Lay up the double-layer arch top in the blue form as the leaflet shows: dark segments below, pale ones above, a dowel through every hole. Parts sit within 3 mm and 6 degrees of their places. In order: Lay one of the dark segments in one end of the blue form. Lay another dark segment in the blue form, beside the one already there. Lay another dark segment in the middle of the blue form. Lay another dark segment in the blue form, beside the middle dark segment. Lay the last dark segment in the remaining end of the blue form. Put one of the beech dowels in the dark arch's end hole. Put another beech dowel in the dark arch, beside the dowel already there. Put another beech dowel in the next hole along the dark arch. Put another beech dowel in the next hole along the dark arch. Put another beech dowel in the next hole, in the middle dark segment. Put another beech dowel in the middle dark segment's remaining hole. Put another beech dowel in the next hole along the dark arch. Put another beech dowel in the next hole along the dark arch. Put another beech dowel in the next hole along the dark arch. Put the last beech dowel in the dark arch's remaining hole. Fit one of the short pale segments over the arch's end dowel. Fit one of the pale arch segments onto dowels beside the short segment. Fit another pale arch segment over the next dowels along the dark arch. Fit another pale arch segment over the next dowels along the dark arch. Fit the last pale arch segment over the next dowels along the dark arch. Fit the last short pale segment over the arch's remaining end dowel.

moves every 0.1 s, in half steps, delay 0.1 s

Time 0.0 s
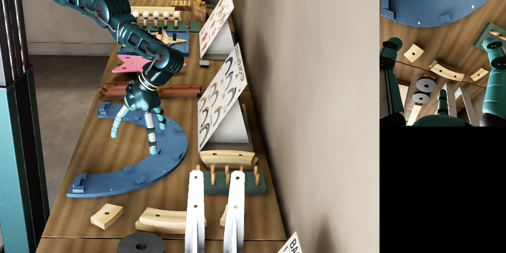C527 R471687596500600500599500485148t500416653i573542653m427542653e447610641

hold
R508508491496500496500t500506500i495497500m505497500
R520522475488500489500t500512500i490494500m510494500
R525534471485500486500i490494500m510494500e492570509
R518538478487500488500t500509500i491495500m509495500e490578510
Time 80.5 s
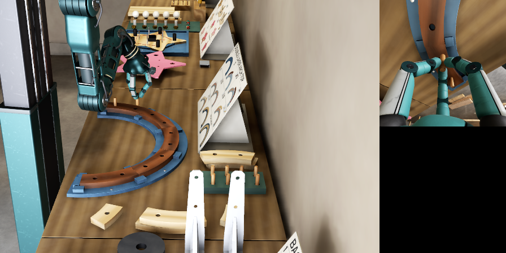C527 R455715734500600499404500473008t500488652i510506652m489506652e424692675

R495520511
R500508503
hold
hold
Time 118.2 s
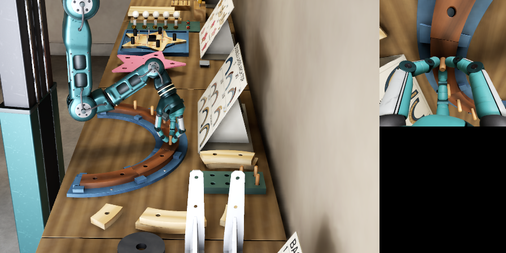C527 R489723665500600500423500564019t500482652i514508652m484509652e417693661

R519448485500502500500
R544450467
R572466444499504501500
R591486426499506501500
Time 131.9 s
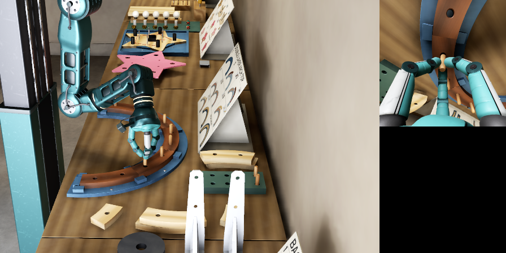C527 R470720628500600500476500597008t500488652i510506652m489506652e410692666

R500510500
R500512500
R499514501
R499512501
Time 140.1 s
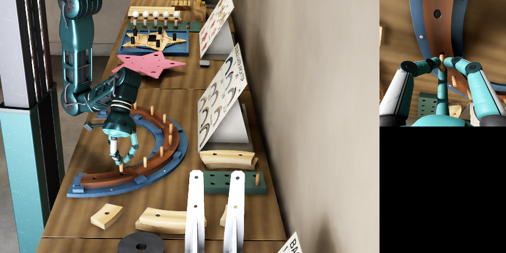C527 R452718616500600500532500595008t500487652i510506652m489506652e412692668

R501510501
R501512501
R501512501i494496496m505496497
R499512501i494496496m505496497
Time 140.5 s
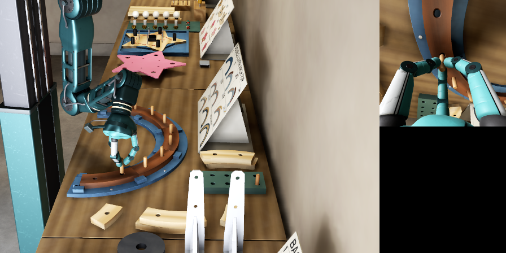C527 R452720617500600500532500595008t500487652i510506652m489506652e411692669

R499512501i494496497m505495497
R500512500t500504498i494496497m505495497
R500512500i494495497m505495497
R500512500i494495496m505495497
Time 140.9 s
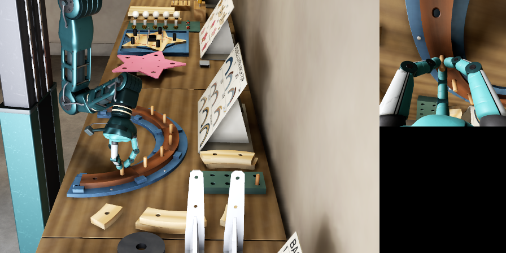C527 R452723617500600500532500595008t500487652i510506652m489506652e410692670

R500512500i494495496m505495497
R500512500i494495496m505495497
R500510500i494495497m505495497
R500508500i494495497m505495497
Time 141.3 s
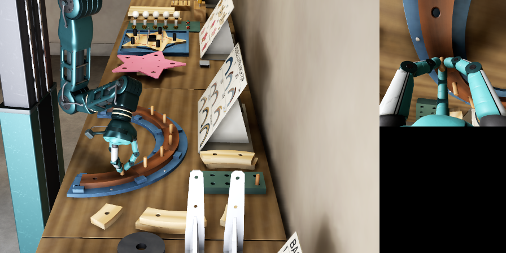C527 R452725617500600500532500595008t500487652i510506652m489506652e409692671

R500506500i494495497m505495497
Ri494495496m505495497
Ri494495496m505495497
Ri494495496m505495497
Rt500503499i496497498m503497498
Rt500501500i499499500m501499500
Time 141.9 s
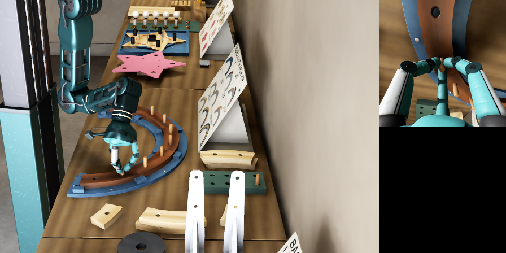C527 R452725617500600500532500595008t500487652i510506652m489506652e409692671

Rt500499500i501500500m499500500
Rt500498500i501501500m499501500
Rt500498500i502501500m498501500
R500496500t500497500i502501500m498501500
R500486500t500493500i508504500m494504500
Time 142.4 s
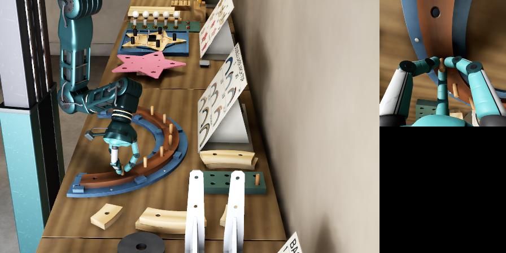C527 R452725617500600500532500595013t500484652i512507652m487507652e409692671

R500468500t500492500i509505500m492504500
R507454498500498500500
R531448496500492500500
R561454494500486500500
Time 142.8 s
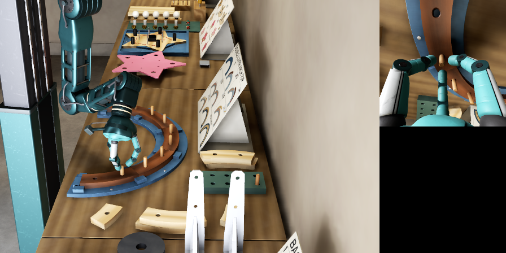C527 R454717616500600500530500595030t500477652i520512652m480512652e414693667

R593474491500478500500
R614492489500474500500t500499500
R623500489501472499500
R624500490501472499500
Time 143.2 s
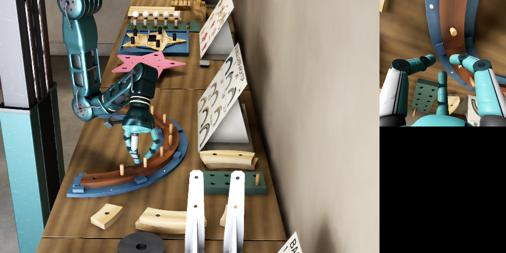C527 R473714615500600499516501599031t500476652i521512652m480512652e430693657

R623500489500472500500
R623498489500472500500
R624498487500472497500
R626500489500472497500
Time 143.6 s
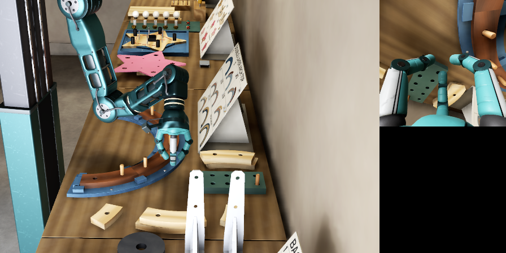C527 R498714612499600500496500600031t500476652i521512652m479512652e448688651

R624500487500472497500
R623500489500472497500
R623500489500472497500
R623500489500472497500
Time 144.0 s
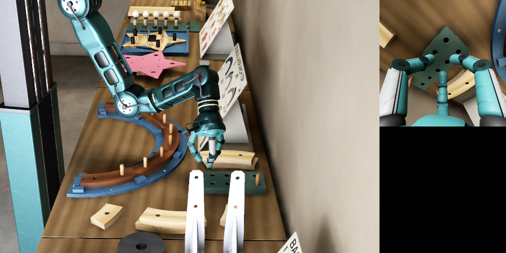C527 R524714610499600500476500597031t500476652i521512652m479512652e465680647

R618500488500474497500
R610502488500476497500
R593508491500478497500
R573514492500482497500
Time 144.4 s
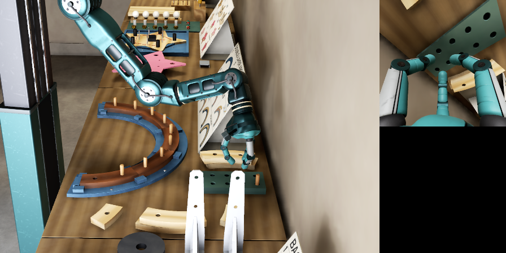C527 R550714607499600500457499590031t500476652i521512652m479512652e480667643

R544524494500488497500
R520528497500494497500
R506520497
R501508499
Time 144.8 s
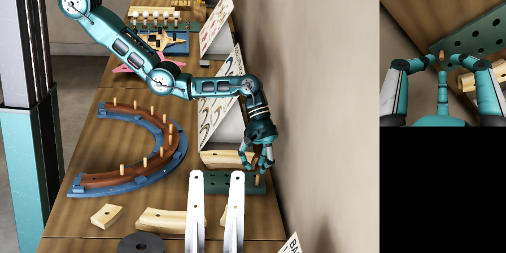C527 R556719607499600500451499587031t500476652i521512652m479512652e485662642

hold
hold
R499518501499498499500t500503500i497498500m503498500
R500532503t500504500i496498500m504498500
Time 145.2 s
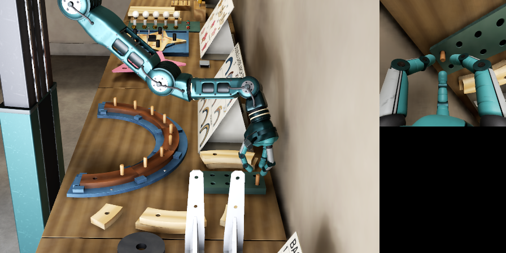C527 R556720607500600500451500587031t500476652i520512652m480512652e484662642

R500538503i496498500
R501528501t500504500i496497500m504498500
R500522500t500504500i496497500m504498500
R500514500i496497500m504498500
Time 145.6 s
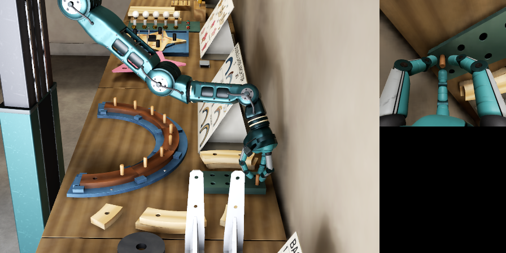C527 R556726607500600500451500587022t500480652i516509653m484509652e484662642

R500508500t500504501i495497500m504498500
Rt500504501i495497500m504498500
R500500500t500504500i495497500m504498500
Rt500506500i495497500m504498500
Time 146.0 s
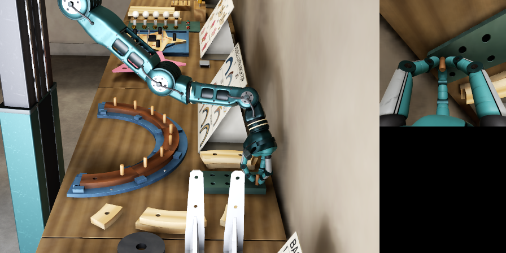C527 R556727607501600500451501587010t500485653i511506653m488507653e484662642

Rt500502499i498499499m501499499
Rt500504498i494497496m505497497
R500496500t500506496i492495494m508496495
R500478500i492496495
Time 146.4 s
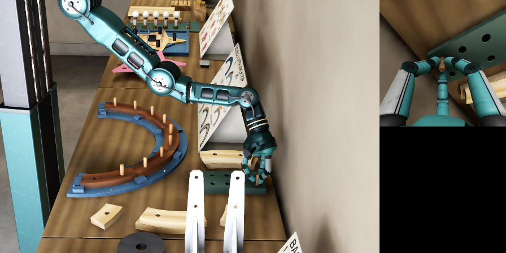C527 R556727607501600500451501587009t500486653i510506653m489506652e484662642

R496454499499502501500i493496496
R475438501500510500500
R446436502500518500500
R408458502501526501500
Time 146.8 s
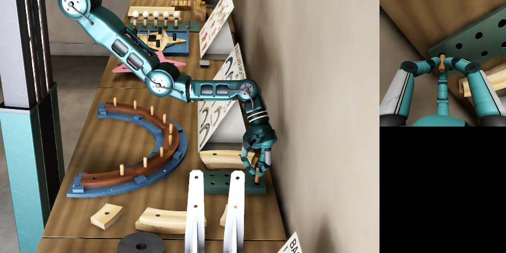C527 R551716607501600499457501590008t500487652i509505652m489506652e480667643

R383482502501532501500
R367498502501536501500
R367500502501534501500
R368502500500534503500
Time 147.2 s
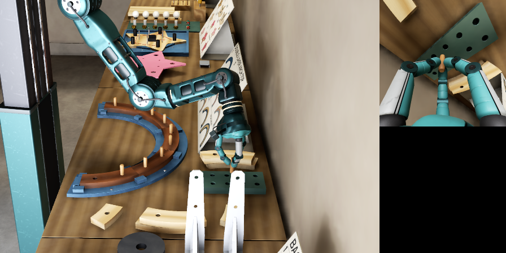C527 R529713608501600499476501597008t500487652i509505652m489506652e464680646

R369502503500534503500
R369502503500534503500
R367502502500534503500
R367502502503536503500
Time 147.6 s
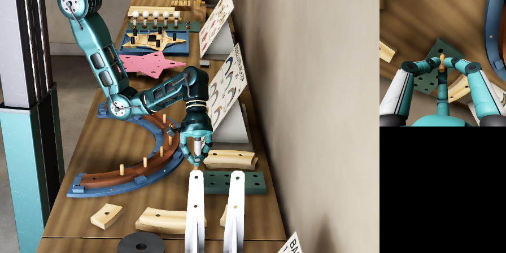C527 R502713608501600499499501600008t500487652i509505652m489506652e446689650

R370502501503536503500
R370502501500534503500
R370502501500534503500
R367502502500534503500
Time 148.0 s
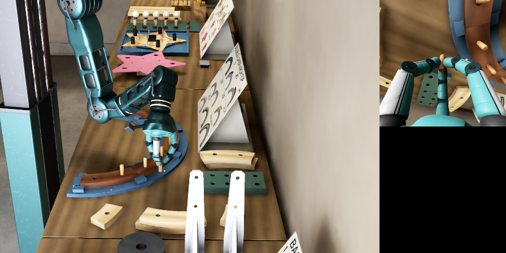C527 R476714609501600500523500597008t500487652i509505652m489506652e430693656

R367502502500534503500
R370500501500534503500
R377502503500532503500
R392504501500528503500
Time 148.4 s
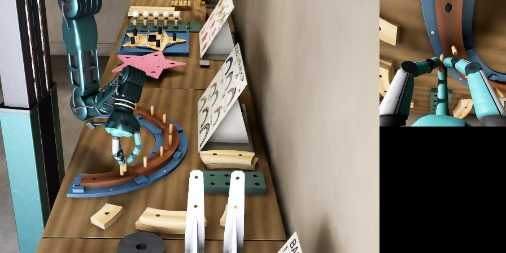C527 R449713610501600500546500589008t500487652i509505652m489506652e418693666

R411510501500524503500
R439520501499518501500
R466528501499510501500
R487522499
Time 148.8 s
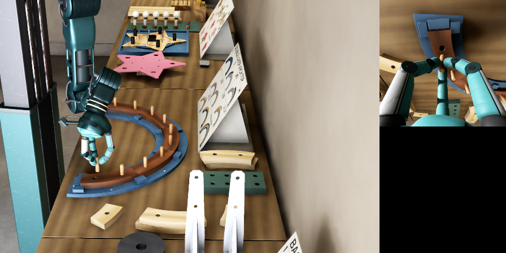C527 R433716610501600500559499581008t500487652i509505652m489506652e414692674

R496510499499502501500
hold
R500500500
hold
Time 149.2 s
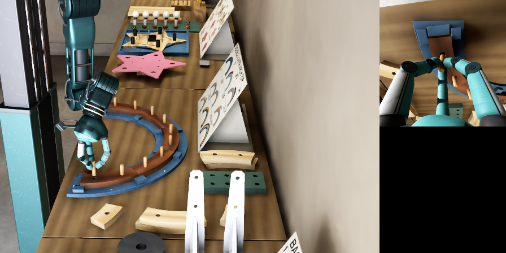C527 R432718610500600499560500580008t500487652i509505652m489506652e414692675

R501502501501500501500
R503506500
R503510500
R501512501
R500512500
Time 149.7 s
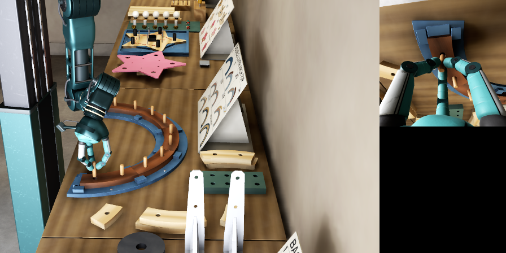C527 R432720610500600500560500580008t500487652i509505652m489506652e413692675

R500510500
R500512500
R500512500
R500512500
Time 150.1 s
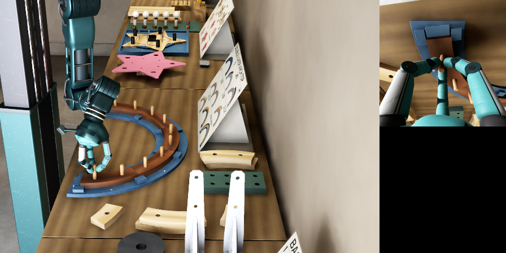C527 R432723610500600500560500580008t500487652i509505652m489506652e413692676

R500512500
R500512500
R500510500
R500508500
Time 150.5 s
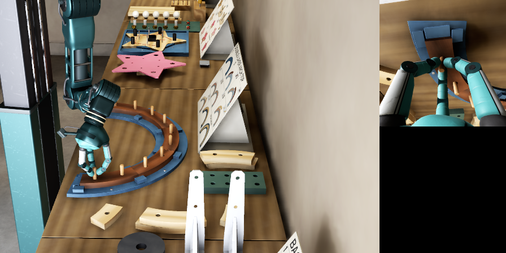C527 R432725610500600500560500580008t500487652i509505652m489506652e412691677

hold
R500502500
hold
hold
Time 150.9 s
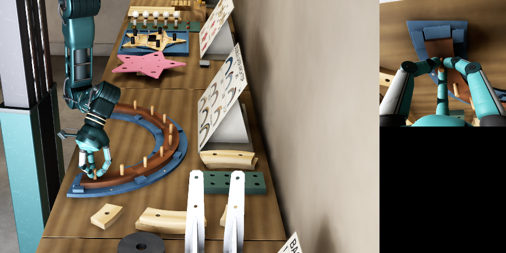C527 R432726610500600500560500580008t500487652i509505652m489506652e412691677

Rt500503499i496498498m504497498
R500502500t500501500i499499500m501499500
Rt500499500i501500500m499500500
R500500500t500499500i501501500m499501500
R500496500t500498500i502501500m498501500
R500490500t500497500i502501500m498501500
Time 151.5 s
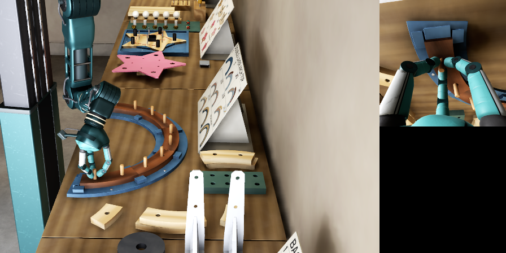C527 R432726610500600500560500580011t500485653i511506653m488507652e412691677

R500474500t500493500i507504500m494503500
R501458496t500488500i512507500m489506500
R508450480500490500500t500484500i515509500m485508500
R518452460500480500500t500483500i517510500m483510500
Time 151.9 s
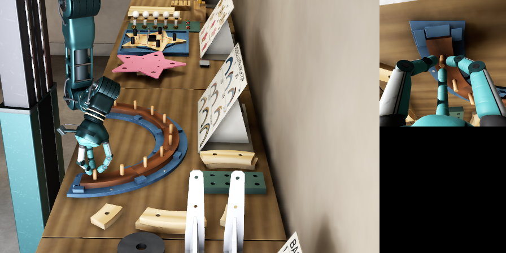C527 R432719609500600500559500580028t500476653i518511653m481511652e415692673

R532468428500468500500t500482500i517510500m483510500
R541488404500460500500t500482500i517510500m483510500
R546500392500456500500t500482500i517510500m483510500
R546504392500454500500m488507500
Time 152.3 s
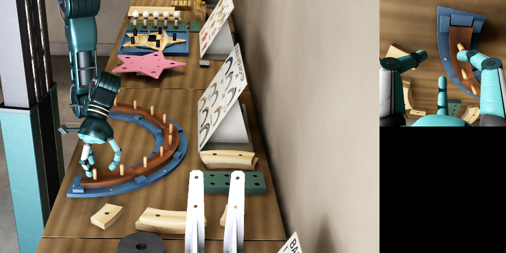C527 R439714594500600500538500592073t500454653i538522653m462522653e423693657

R543514398500456500500
R539526408499460499500
R532540431499466499500
R523548453497472497500
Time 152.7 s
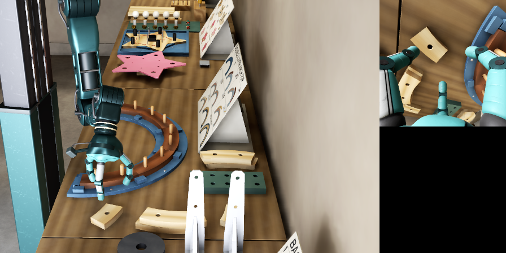C527 R448718573499600501509499600093t500445653i547527653m452527652e428691644

R512548476497480497500
R505540491499486499500
R501526501
hold
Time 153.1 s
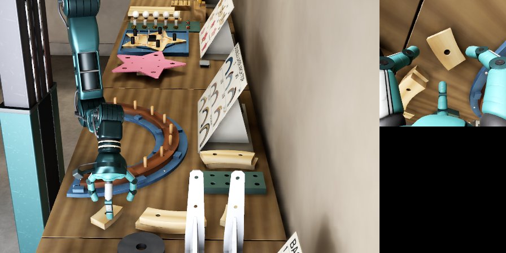C527 R450726569500600501495499600094t500445653i547527653m452528652e428691644

hold
hold
R494514497t500502500i498499500m502499500
R489530495499500499500t500508500i493496500m507496500
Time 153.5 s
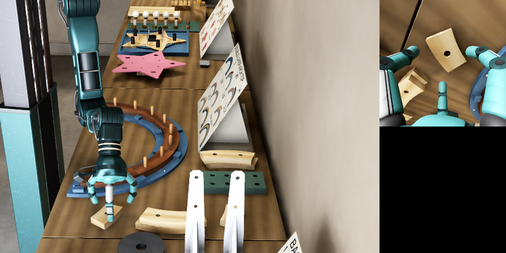C527 R450727569500600500495500600094t500445653i547527653m452528652e427691645

R490534496t500512500i490494500m510494500
R497528500t500512500i490494500m510494500
R501520501t500511500i490494500m510494500
R501516501t500504499i495497499m505497499
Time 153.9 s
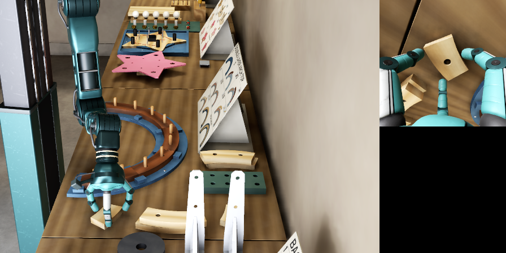C527 R448733568500600500495500600071t500457653i538522653m462522653e426692647

Rt500506498i491495498m508496498
Rt500508497i487492496m510494497
hold
Rt500506499
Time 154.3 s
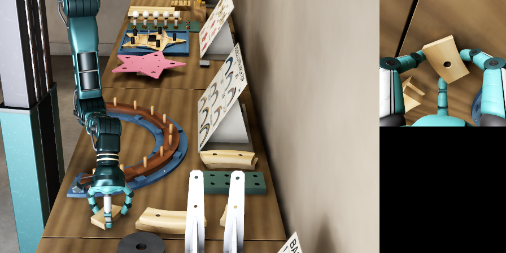C527 R449735568500600500495500600064t500461652i537522652m466519652e426692647

Ri488493497m506497499
Rm505498499
R500496500m506498499
R500478500500498500500m506498499
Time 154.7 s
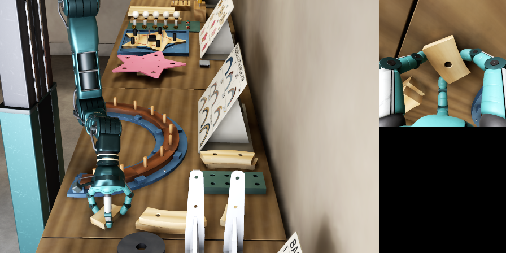C527 R448735568500600500495500600063t500462652i538522652m467519651e426692647

R502452504500494500500m506498499
R511428521500490500500i488492497m506499499
R520418543500484500500i488492497m506499499
R533428572500478500500i488492497m507499499
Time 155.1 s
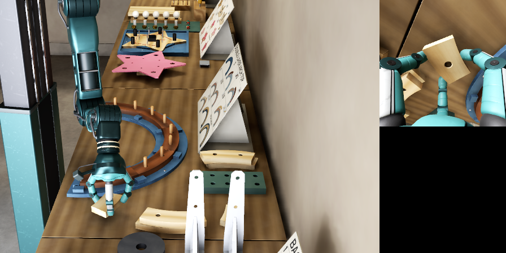C527 R451720574500600499487501599063t500462652i538522652m467519651e427692647

R543444598501476501500i488492497m507499499
R549466614503474500500i488492497m507500499
R551482621503474500500i488492497m507500499
R548494624503472500500i488492497m507500499
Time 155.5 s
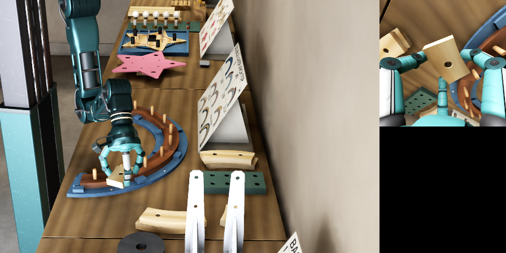C527 R460713594500600499471501596063t500462652i538522652m468519652e424693657

R545500624503472500500i488492497m507500499
R541502626503472500500i488491497m507501499
R540502627501470499500i488491497m507501499
R533502629501470499500i488491497m506501499
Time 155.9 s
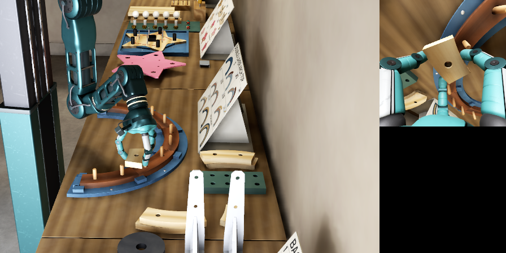C527 R470713623500600499450501586063t500462652i538522652m467519652e415693666

R528502631503468500500i488491497m506501499
R520500631503468500500i488491497m506501499
R514502631503466500500i488491497m507502499
R504504633503466500500i488491497m507502499
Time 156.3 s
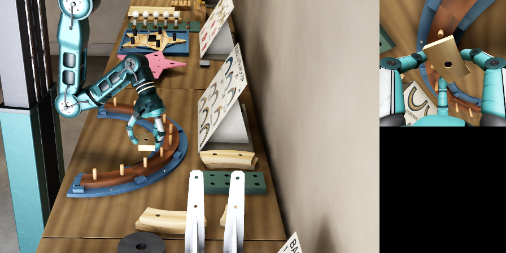C527 R473713646500600499433501575063t500462652i538522652m467519652e407692662

R496502633503464500500t501504499i488491497m507502499
R483500632503464500500i488491497m507502499
R472500630503464500500i488491497m507503499
R462500629503462500500i488491497m507503499
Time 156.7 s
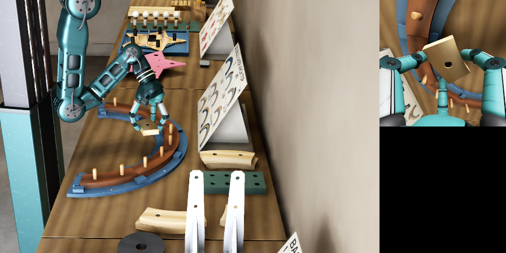C527 R470713676501600499415501553063t500462652i538522652m467519652e409692654

R455500625503460500500i488491497m507503499
R447502623504458498500i488491497m507503499
R443502619505454494500i488491497m507503499
R439500618507452496500i488491497m507503499
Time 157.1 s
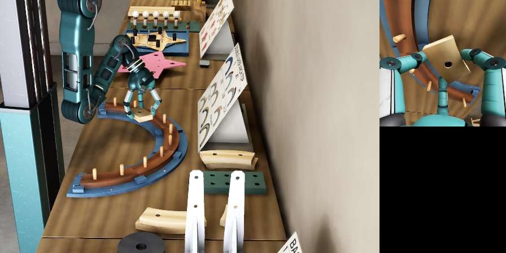C527 R461713698504600500404503528063t500462652i538522652m467519652e417693654

R434500617506454497500i488491497m507503499
R434502617503456500500i488490497m507503499
R434502617500458503500i488490497m507503499
R436500615497460506500i488490497m507503499
